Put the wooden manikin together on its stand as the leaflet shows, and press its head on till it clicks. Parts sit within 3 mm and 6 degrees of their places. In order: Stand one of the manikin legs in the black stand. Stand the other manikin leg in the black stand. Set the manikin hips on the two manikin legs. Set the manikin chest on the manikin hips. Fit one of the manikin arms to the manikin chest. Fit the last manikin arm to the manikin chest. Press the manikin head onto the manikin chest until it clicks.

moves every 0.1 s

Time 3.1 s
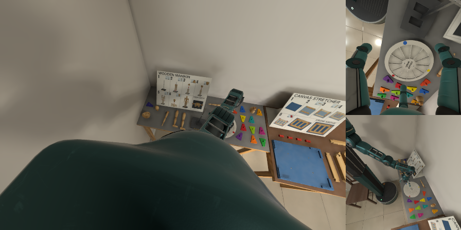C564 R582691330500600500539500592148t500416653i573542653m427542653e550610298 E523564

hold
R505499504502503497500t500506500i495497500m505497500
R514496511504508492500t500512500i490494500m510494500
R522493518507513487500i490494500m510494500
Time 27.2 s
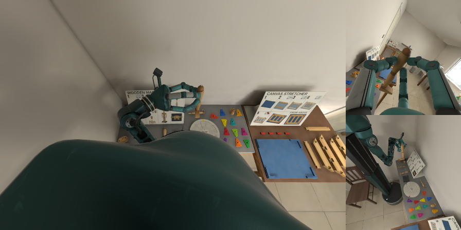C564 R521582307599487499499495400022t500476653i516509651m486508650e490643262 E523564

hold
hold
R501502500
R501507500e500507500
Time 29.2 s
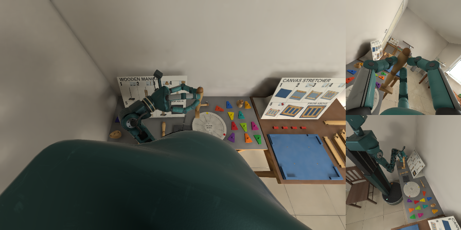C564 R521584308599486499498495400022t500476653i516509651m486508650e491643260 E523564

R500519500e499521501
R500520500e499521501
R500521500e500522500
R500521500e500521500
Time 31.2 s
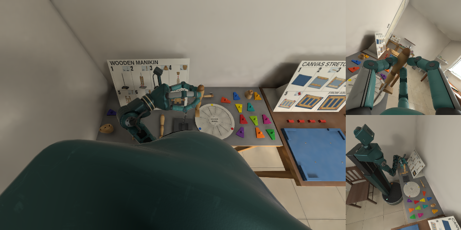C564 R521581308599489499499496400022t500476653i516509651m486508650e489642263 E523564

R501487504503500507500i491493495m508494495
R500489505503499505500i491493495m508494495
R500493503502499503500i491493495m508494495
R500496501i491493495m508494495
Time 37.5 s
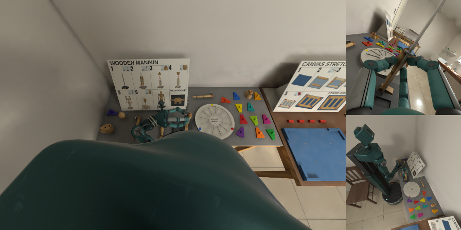C564 R518632310600496499499500400022t500476653i516509651m486508650e505646246 E523564

R500503500i492492495m508493495
R500503500i492492495m508493495
Ri492492495m508493495
Ri492492495m508493495
Ri492492495m508493495
Ri492492495m508493495
Ri492492495m508493495
Rt500511496i493493496m507494496
Rt500505498i497497498m503497498
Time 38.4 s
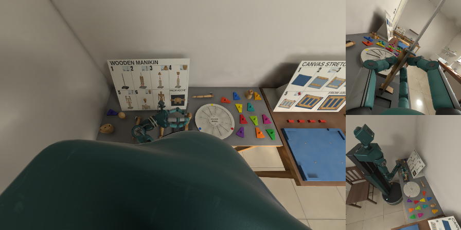C564 R518633310600496499499500400022t500476653i516509651m486508650e505646246 E523564

Rt500499500i501500500m499500500
Rt500499500i501501500m499501500
Rt500498500i502501500m498501500
Rt500498500i502501500m497502500
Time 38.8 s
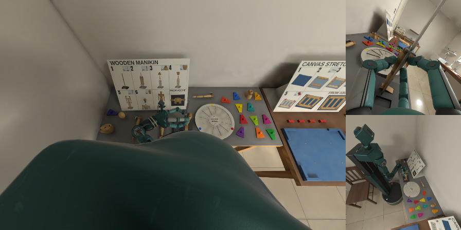C564 R518633310600496499499500400025t500474653i517510652m485508650e505646246 E523564

Rt500496499i505503500m495503500
R500500500t500492499i511506500m488507501
Ri511506501m488507502
Rt500496500
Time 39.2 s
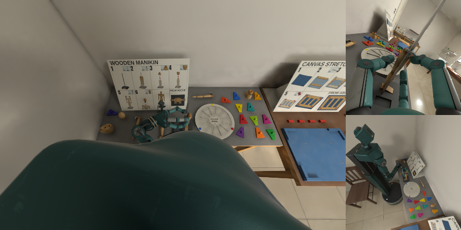C564 R518633310600496499499500400044t500467652i525515652m476514651e505646246 E523564

Rm495503501
hold
Rm498501500
R493500500
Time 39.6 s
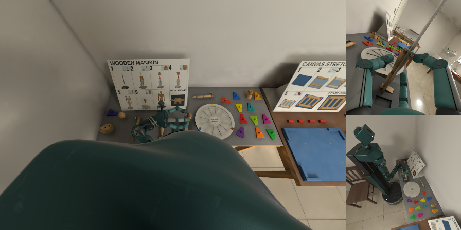C564 R518633310600496499499500400051t500466652i529517652m471517652e505646246 E523564

R484500500
R474501501
R467502501
R466503502499500502500
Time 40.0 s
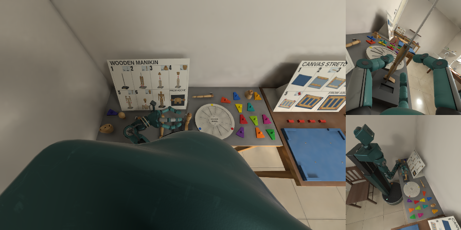C564 R506634310600496499499500400051t500466652i529517652m470517652e500646250 E523564

R469503504496499503500t500498500i502501500m499501500
R478505507493496506500m498501500
R487507510490494509500i502501500
R494509512487493511500
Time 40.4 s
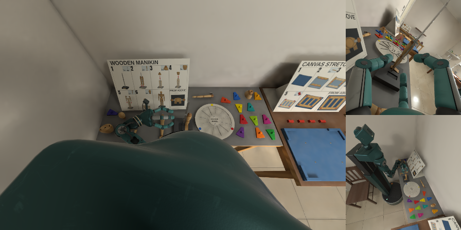C564 R498637313600506505506488401055t500464653i531518653m469518652e494644254 E523564

R497510513486492511500
R498511513486492511500
R497512513486492511500
R497512514486492511500
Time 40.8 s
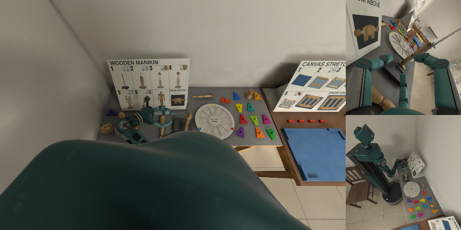C564 R497642319596523513520470407056t500464653i531518653m468518652e493644255 E523564

R497512514486492511500
R495512513486491511500
R494511513487490511500
R495507509491492508500
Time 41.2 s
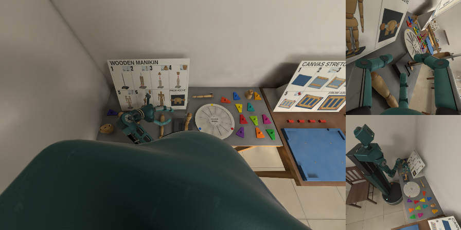C564 R495647325590540519537457417056t500464653i531518653m468518652e493644257 E523564

hold
hold
hold
R500499500
R500495500e500496500
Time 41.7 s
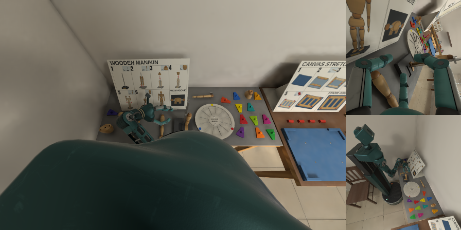C564 R494647325589542520539457419056t500464653i531518653m468518652e493644258 E523564

R500490500e500490500
R500484500e500483500
R500479500e500479500
R501473500e499477501
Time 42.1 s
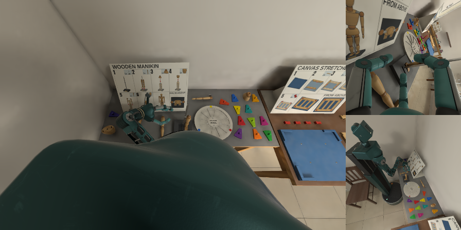C564 R494647325589542520539457419056t500464653i531518653m468518652e492645258 E523564

R501472500e498477502
R500475500e499478501
R500478500e500478500
R500479500e500478500
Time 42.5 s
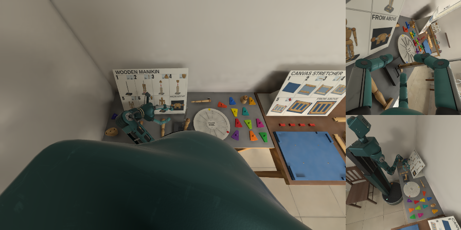C564 R494646325589542520539457419056t500464653i531518653m468518652e492645258 E523564

R500479500e500478500
R500478500e500478500
R500477500e500478500
R500478500e500478500
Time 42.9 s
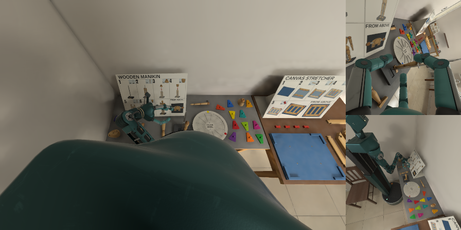C564 R494645325589542520539457419056t500464653i531518653m468518652e492645258 E523564

R500479500e500478500
R500480500e500478500
R500479499e500479500
R500479499e500479500
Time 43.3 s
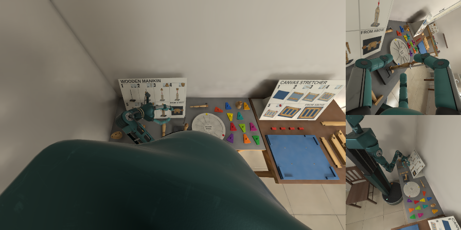C564 R494646325589542520539457419056t500464653i531518653m468518652e492645258 E523564

R500478500e500479500
R501479500e500478500
R501482500e501478499
R500488500e502482498
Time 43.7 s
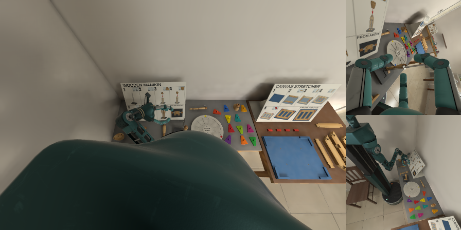C564 R494647325589542520539457419056t500464653i531518653m468518652e492645258 E523564

Re501490499
hold
R500499500
hold
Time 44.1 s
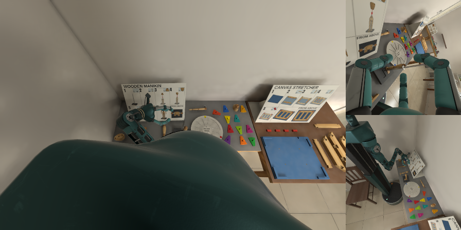C564 R494648325589542520539457419056t500464653i531518653m468518652e493644257 E523564

hold
R499507503495497504500
R498515506490494507500
R496519508487491510500
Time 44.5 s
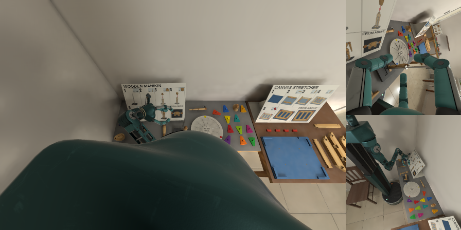C564 R494652327585549520546452425056t500464653i531518653m468518652e493644258 E523564

R495520508487490511500
R493519507487489512500
R492518505488489512500
R492517504488489512500
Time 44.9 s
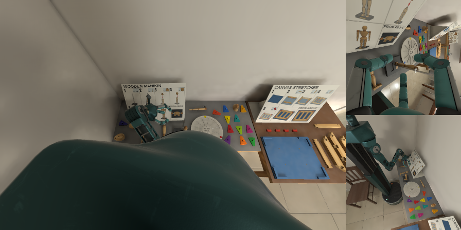C564 R490660329572566522564449443056t500464653i531518653m468518652e495644259 E523564

R493518503488489512500
R494519501488489511500
R496521499488489511500
R498522497487489511500
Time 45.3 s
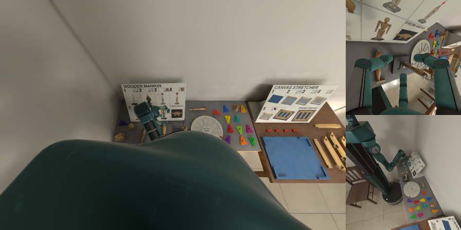C564 R487669330557580519580452463056t500464653i531518653m468518652e497644260 E523564

R499523495487489511500
R498522492488490512500
R498521491489491512500
R497520490489491513500
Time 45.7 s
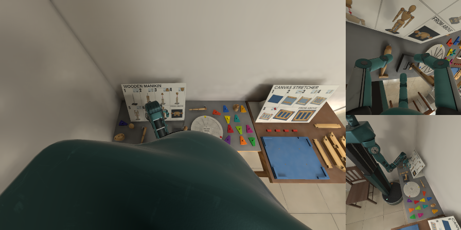C564 R486678326540591512591462483056t500464653i531518653m468518652e500644259 E523564

R496519490489491514500
R495516490491491516500
R495515491492492516500
R498516494495495510500
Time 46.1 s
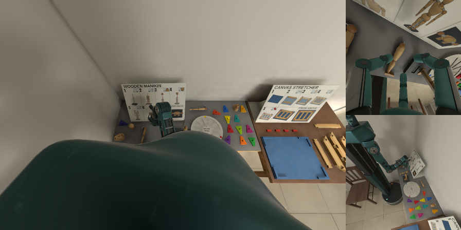C564 R484686322519598503598481498056t500464653i531518653m468518652e503645258 E523564

R501517497498498504500
R502513499
R501506501
R500502501
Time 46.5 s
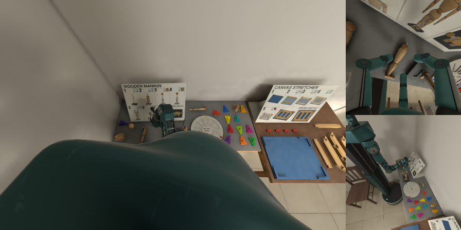C564 R484690322517598503598483499056t500464653i531518653m468518652e504645257 E523564

hold
hold
hold
R502507500
R503515501
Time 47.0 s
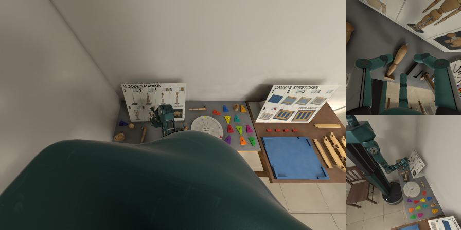C564 R484692322517598503598483499056t500464653i531518653m468518652e504645257 E523564

R504520501
R504521501
R504521500
R503520500t500502500i499499500m502499500
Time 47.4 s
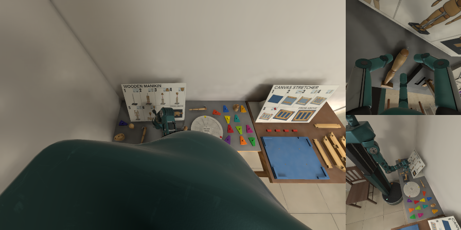C564 R486701322518598503598482499056t500464653i531518653m468518652e504645256 E523564

R503516500t500503499i496498499m504498499
R502512500t500502500i499499500m501499500
R501506500t500503499i496498499m503498499
Rt500500501i501500500m500500501
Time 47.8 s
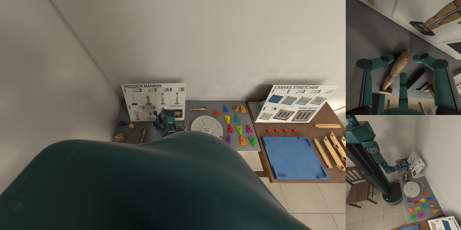C564 R487705322518598503598483499049t500467652i528516652m471517652e504645255 E523564

hold
R500500500t500504501i497498501m503498501
Rt500505500m504498500
Rt500506500m505497500
Rt500506500i495497500m505497500
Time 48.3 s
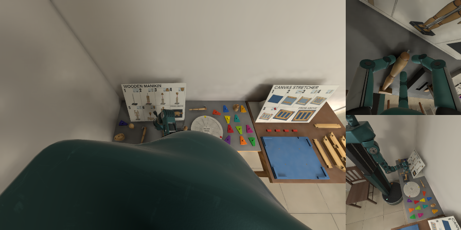C564 R487705322517598503598483499042t500471653i526515653m474515653e504645255 E523564

Rt500506500i495497500m505497500
Rt500506500i495497500m505497500
Rt500506500i495497500m505497500
Rt500500499i495497499m500500499
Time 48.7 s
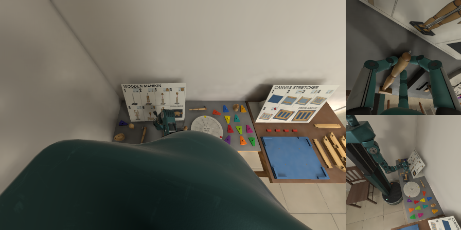C564 R487705322517598503598483499032t500476654i521512653m478513653e504645255 E523564

Rt500500499i494497499m500500499
Ri494496499
Rt500503499i498499499m502499499
Rt500508498i494496497m507496498
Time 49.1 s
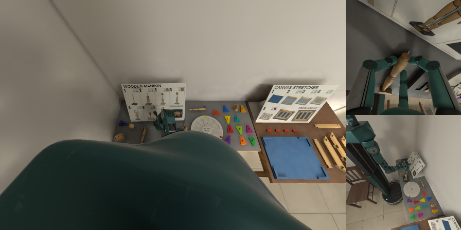C564 R487705322517598503598483499031t500475653i519511653m478512652e504645255 E523564

Rt500512496i489493494m512493495
Rt500514495i486492493m514492494
R500498500t500513494m511493495
R500493500m509495496
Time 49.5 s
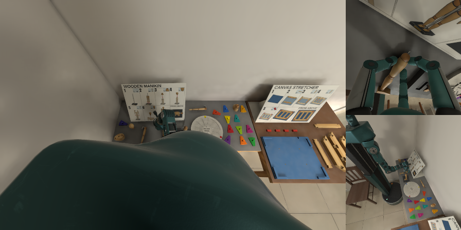C564 R487704322517598503598483499026t500475653i517510652m483510651e504645255 E523564

R500487500m508495496
R500482500i489492494m507495497
R500479500i489492494m507495497
R500479500i490492494m506495497
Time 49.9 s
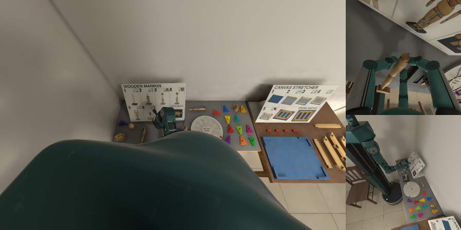C564 R487697322517598503598483499026t500475653i517510652m483510651e504645256 E523564

R500483500i490491494m506495496
R500488500i490491494m506494496
R500493500i491491495m506494497
Ri491491494m505494497
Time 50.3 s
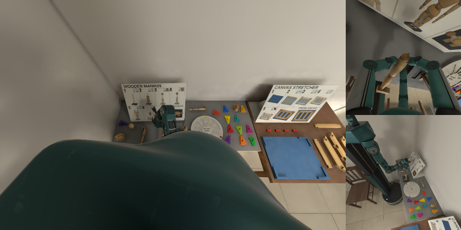C564 R487692322517598503598483499025t500475653i517510652m484510651e504645256 E523564

Ri491490494m505494497
Ri491490494m505494497
Ri492490495m505494497
R500498503502497499500i492489495m505494497
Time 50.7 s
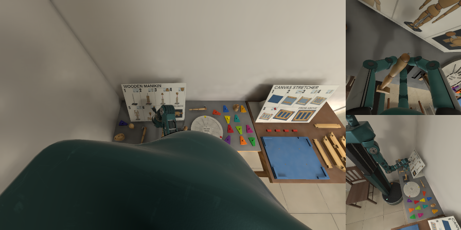C564 R487692322518598503598482499025t500475653i517510652m483510651e504645256 E523564

R501496506506490497500i492489494m505494497
R501494509509485494500i492489494m504494497
R501493510510482493500i492489494m504494497
R500492511510481493500t500514494i493489495m504494497
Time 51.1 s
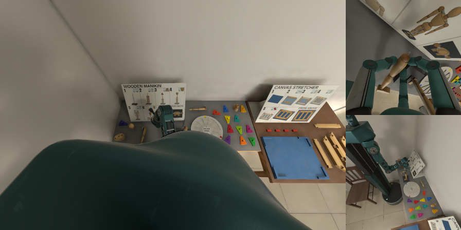C564 R487690327523595520595474518025t500475653i517510651m483510651e504645256 E523564

R499492510510481493500i493489495m504494498
R497491510509481493500i493489495m503494498
R496490509509481493500i493488495m503494498
R496489509509481493500i493488495m503493498
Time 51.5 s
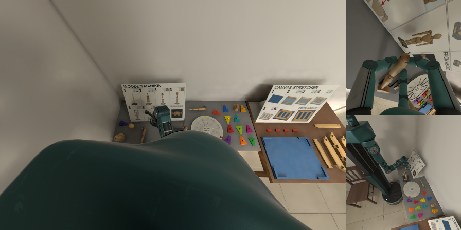C564 R486686331524589539584461538026t500475653i517510651m483510651e503645254 E523564

R495489508509481493500i493488495m503493498
R494488508509481493500i493488495m503493498
R493488507508481493500i493489495m503493498
R492488506508481493500i493489495m503493497
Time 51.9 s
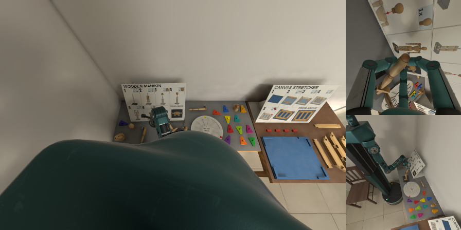C564 R483681335519581556566447553026t500475653i517510652m483510651e503645253 E523564

R491488505507481493500i493489495m502493497
R490488504507481493500t500515494i493489495m502492498
R490488503507481493500i493489495m502492498
R490488502507481492500i493489495m502492498
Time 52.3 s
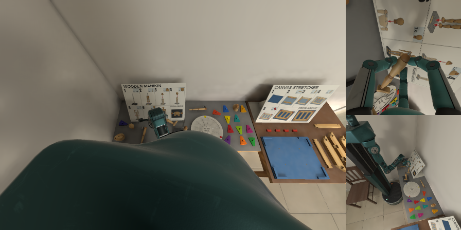C564 R479675337510573568544436563026t500475653i517510652m483510651e503646251 E523564

R489488502507481492500i493489495m502492498
R489488501507481492500i493489495m502492498
R489488500506481492500i493489495m501492498
R489489499506481491500i493489495m501492498
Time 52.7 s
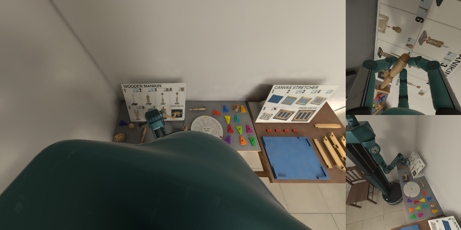C564 R474670337498565576518426565026t500475653i517510652m483510651e503646250 E523564

R489490498506481491500i493489495m501492498
R490490498506481491500i493489495m501492498
R490490498505481490500i493489495m501492498
R491492499505481489500i493489495m501492498
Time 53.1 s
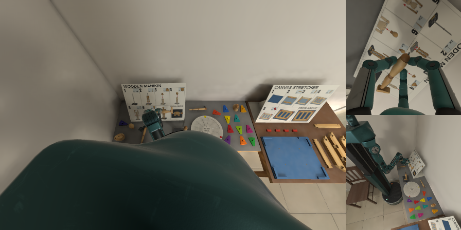C564 R469666337485560578489420559026t500475653i517510652m483510651e504646249 E523564

R492493500505481488500t501515494i493489495m501492498
R494494500505481488500i493489495m501492498
R494495500505481487500i493489495m501492498
R496497500504482487500i493489495m501492498
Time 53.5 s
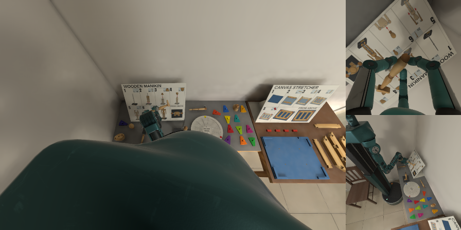C564 R466664337474559577460421547026t500475653i517510652m483510651e503646249 E523564

R497498500504482486500i493489495m501492498
R498499500503482485500i493489495m501492498
R499499500502482484500i493489495m501492498
R501500500502483484500i493489495m501492498
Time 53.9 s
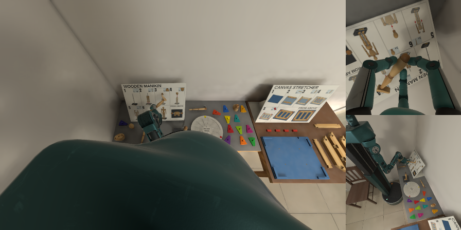C564 R465663336468562571434431530026t500475653i517510652m483510651e503646250 E523564

R502501499501483484500i493489495m501492498
R503502498500483484500i493489495m501492498
R505502498500484483500i493489495m501492498
R506502497499484483500i493489495m501492498
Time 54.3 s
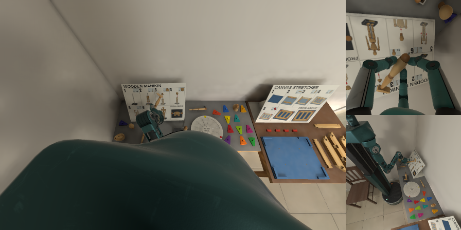C564 R467665335467570563415449511026t500475653i517510652m483510651e502646251 E523564

R507502496498485483500i493489495m501492498
R508503496498485483500i493489495m501492498
R510503496497486482500i493489495m501492498
R511502495496486482500i493489495m501492498
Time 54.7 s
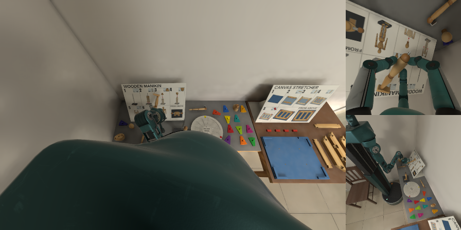C564 R471666334473580554404472493026t500475653i517510652m483510651e501645252 E523564

R512501495496487482500i493489495m501492498
R513501495496487483500i493489495m501492498
R514501495495488483500i493489495m501492498
R515499494494489482500i493489495m501492498
